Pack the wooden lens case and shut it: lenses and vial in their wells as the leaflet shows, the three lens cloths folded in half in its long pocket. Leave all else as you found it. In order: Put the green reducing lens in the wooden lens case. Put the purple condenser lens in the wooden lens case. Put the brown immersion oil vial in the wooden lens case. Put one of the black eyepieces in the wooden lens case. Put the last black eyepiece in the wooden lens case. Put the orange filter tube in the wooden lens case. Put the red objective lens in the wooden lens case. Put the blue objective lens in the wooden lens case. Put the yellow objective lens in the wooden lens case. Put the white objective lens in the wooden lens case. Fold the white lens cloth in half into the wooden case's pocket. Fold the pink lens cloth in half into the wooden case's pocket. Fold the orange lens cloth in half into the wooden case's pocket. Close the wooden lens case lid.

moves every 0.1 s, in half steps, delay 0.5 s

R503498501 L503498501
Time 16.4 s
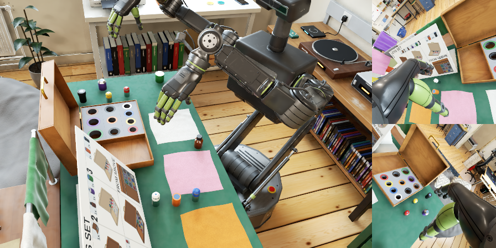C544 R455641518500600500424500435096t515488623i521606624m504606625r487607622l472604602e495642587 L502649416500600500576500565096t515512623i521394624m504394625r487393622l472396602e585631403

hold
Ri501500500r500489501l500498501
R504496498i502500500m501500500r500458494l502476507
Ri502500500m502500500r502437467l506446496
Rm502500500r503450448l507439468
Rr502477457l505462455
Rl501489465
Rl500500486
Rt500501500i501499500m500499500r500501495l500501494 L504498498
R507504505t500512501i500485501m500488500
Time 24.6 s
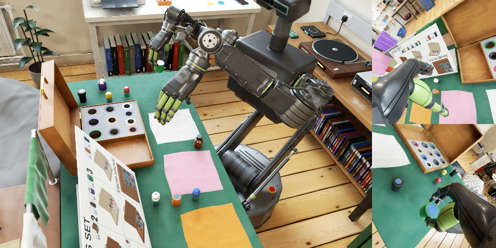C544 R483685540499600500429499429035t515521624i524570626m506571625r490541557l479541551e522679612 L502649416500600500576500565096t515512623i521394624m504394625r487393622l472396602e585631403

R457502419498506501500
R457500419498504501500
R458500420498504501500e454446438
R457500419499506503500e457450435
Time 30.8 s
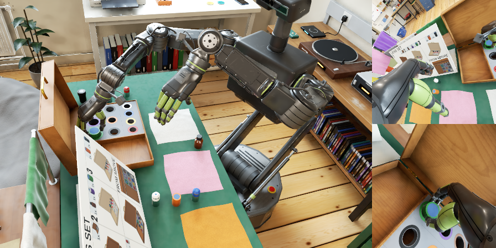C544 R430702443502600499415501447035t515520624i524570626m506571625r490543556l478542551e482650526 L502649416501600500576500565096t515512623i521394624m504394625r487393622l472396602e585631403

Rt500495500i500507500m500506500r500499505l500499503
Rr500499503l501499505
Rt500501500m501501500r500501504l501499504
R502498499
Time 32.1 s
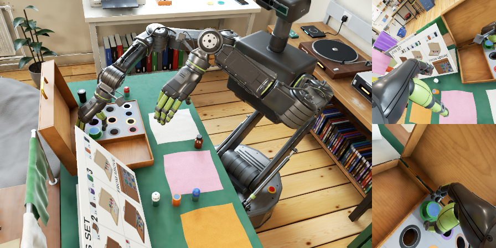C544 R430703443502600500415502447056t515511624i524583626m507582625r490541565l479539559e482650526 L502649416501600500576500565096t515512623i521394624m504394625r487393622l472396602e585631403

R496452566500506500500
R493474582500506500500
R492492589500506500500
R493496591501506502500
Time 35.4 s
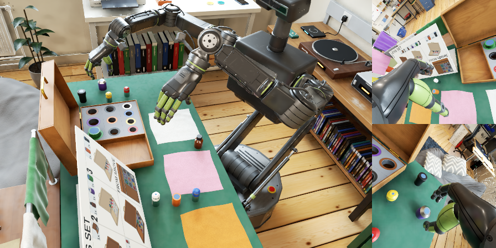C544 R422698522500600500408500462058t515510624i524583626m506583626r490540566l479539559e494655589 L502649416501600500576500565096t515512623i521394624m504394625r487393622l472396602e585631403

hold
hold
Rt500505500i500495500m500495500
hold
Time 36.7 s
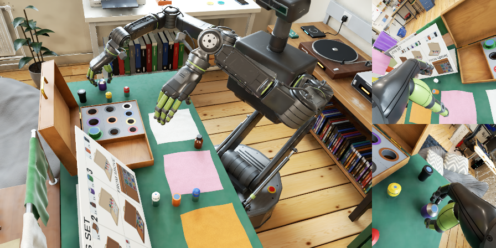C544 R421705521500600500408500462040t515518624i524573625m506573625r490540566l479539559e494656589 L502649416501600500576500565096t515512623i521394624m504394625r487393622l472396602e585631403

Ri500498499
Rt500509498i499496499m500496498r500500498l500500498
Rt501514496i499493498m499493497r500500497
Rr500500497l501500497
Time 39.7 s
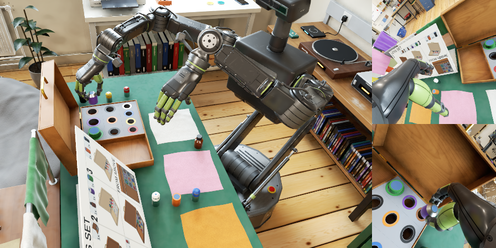C544 R424685468500600501415501448029t515523624i523568626m507567626r490542556l478541552e482642548 L502649416501600500576500565096t515512623i521394624m504394625r487393622l472396602e585631403

R503518501
hold
hold
hold
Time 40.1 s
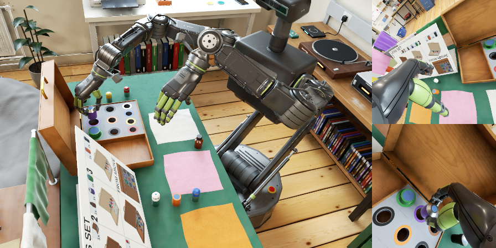C544 R425694460500600500416500447029t515523624i523568626m507567626r490542556l478541552e481646541 L502649416501600500576500565096t515512623i521394624m504394625r487393622l472396602e585631403

hold
R503500501498500501500
R503504501
R504506500498500501500
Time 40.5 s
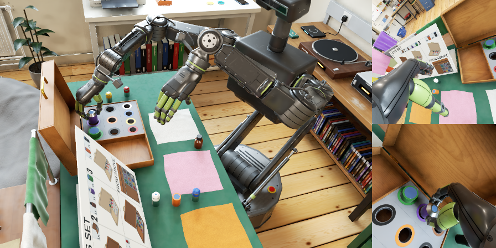C544 R425697460500600500415500447029t515523624i523568626m507567626r490542556l478541552e480647542 L502649416501600500576500565096t515512623i521394624m504394625r487393622l472396602e585630403

R502506499
R503508501
R503508501
R503508501
R503508501
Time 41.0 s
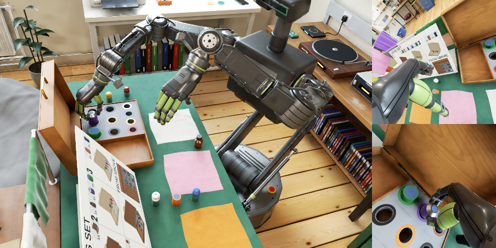C544 R425698460500600499416499447029t515523624i523568626m507567626r490542556l478541552e480647542 L502649416501600500576500565096t515512623i521394624m504394625r487393622l472396602e585631403

R503508501
R503506501
R502502499
hold
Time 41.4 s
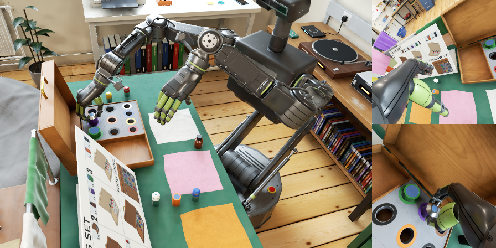C544 R425701460499600499416499447029t515523624i523568626m507567626r490542556l478541552e480649542 L502649416501600500576500565096t515512623i521394624m504394625r487393622l472396602e585631403

hold
hold
Rt500507499i500497499m500496499r500501500
Rt501500500i500499500m500499500r500500499
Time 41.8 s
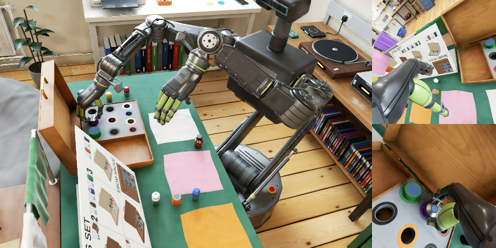C544 R425703460499600499415499447029t515523624i523568626m507567626r490542556l478541552e480649542 L502649416501600500576500565096t515512623i521394624m504394625r487393622l472396602e585631403

Rt500498500i500502500m500502500r500499500
Rt500496500i500504500m500504500r500499500
Rt500491500i500512500m500513500r500499502l500499502
Rt500489500i500512500m500513500r500499504l500499504
R503498501t500494500l500499503
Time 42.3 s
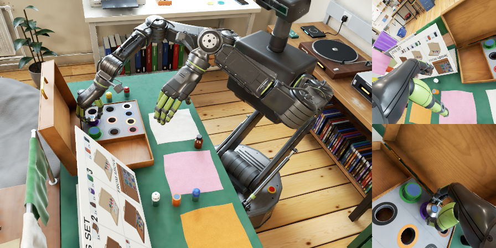C544 R425703460499600499415499447030t515522624i524568626m507567626r490542556l478541552e480649542 L502649416501600500576500565096t515512623i521394624m504394625r487393622l472396602e585631403

Rr500500506l501498503
Rl501498503
Rr500500504
Rr500500502
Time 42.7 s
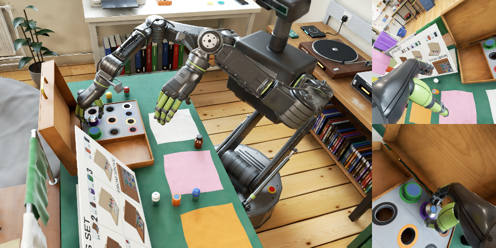C544 R425703460499600499416499447050t515514625i524578626m507578626r490541558l478540553e480649542 L502649416501600500576500565096t515512623i521394624m504394625r487393622l472396602e585631403

Rr500500502l500500501
hold
Rl500501501
hold
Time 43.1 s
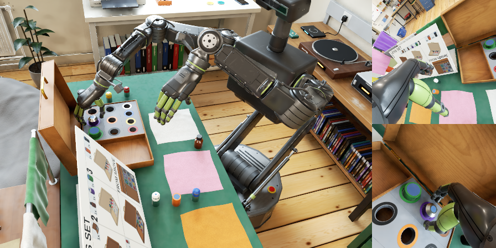C544 R425703460499600499416499447055t515512624i524581626m507582626r490540564l479538558e480649542 L502649416501600500576500565096t515512623i521394624m504394625r487393622l472396602e585631403

Rl501501501
Li501500500r500508501l500501501
Li502500500m501500500r500538496l502520507
Lm502500500r502563471l505552498
Li502500500r502553450l507562471
Lr502526452l505541452
Lr501504473l502513464
Ll500500483
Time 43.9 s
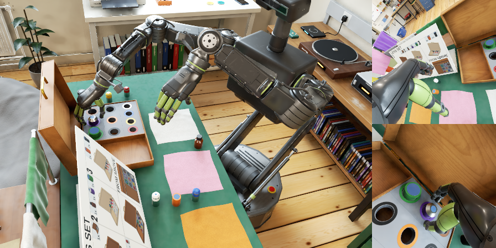C544 R425703460499600499415499447055t515512624i524581626m507582626r490540566l479539559e480650542 L502649416501600500576500565096t515512623i522395624m504394625r487399622l472397603e585631403

hold
R504490500 L505502493t500489501i500515501m500512500r500500499l501499497
R504476500 L507508480500496500500t500488501
R502456499e504478495 L508520461500492500500t500486501i500512500m500512500
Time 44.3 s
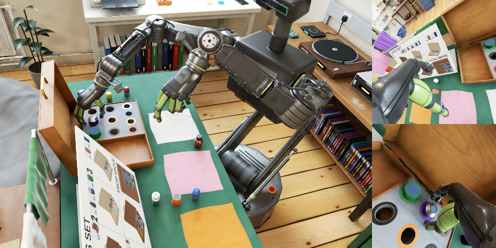C544 R425703460499600499415499447055t515512624i524581626m507582626r490540566l479539559e480650542 L502649416501600500576500565096t515512623i524395624m506394625r489460571l479463569e585631403

R502436499 L510530444501488502500t500488500i500511500m500512500
R512428498500500500500 L513538429501486502500t500487500i500511500m500512500
R530428492 L515540423500486500500t500489500i500505500m500511500
R551442490500496500500 L515542423500486500500t500496500i500504500m500505500
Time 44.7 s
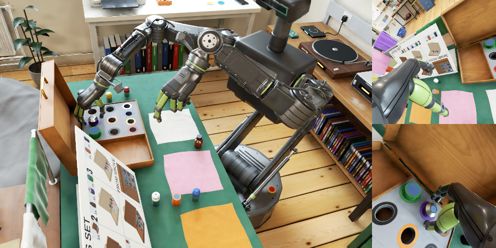C544 R425702460499600499415499447055t515512624i524582626m507582626r490540566l479539559e480649543 L502650415501600500576500566089t515506624i524404626m506401625r490460566l479461560e586631402

R568460487500494500500 L515542423498484501500t500502500i500501500m501500500
R579480486500492500500 L515546423498484501500t500496500i500505500m500502500r500500499l500500499
R583490484502490499500e505484509 L514550426501484502500t500498500i500501500m500502500r500500499
R584494483502490499500e505484504 L513560436501486502500t500493499i500503499m500504499
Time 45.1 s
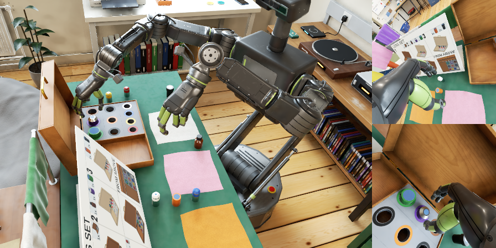C544 R426689460499600498415499447055t515512624i524582626m507582626r490540566l479539559e481643543 L504657402500600500569500572058t515490624i524419626m506416625r490460566l479461560e590636397

R584496483502492499500e505484502 L510570451500488500500t500500499i500499500m500501500r500500501
R583494484499492498500e504486500 L507572471498492501500t500501500r500500501
R584494486499490498500 L503566489
R584494486502490499500 L502550499
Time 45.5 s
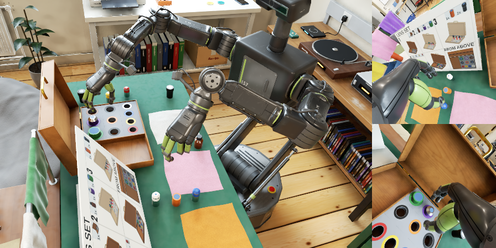C544 R441682457499600498418498443055t515512624i524582626m507582626r490540566l479539559e482639546 L507667386500600500561500579051t515487625i524422626m506419625r490460566l479461560e595642392

R585496485502492499500 L501534502500500500500
R584496483502492499500 L503520501
R584496486500490500500
R584494486500490500500e509480479
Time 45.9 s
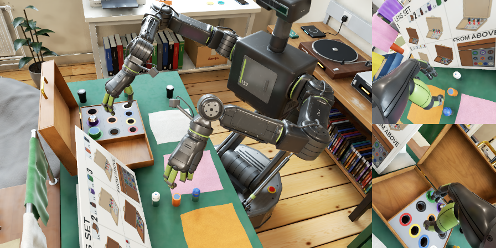C544 R458682453499600498422499438055t515512624i524582626m507582626r490540566l479539559e484636547 L508682377500600500554500584049t515485624i524421626m506421625r490460566l479461559e597650389

R584494486501492497500e511478474
R583496484501492497500e510480469
R583496484500490500500
R584496486500490500500 L501498502
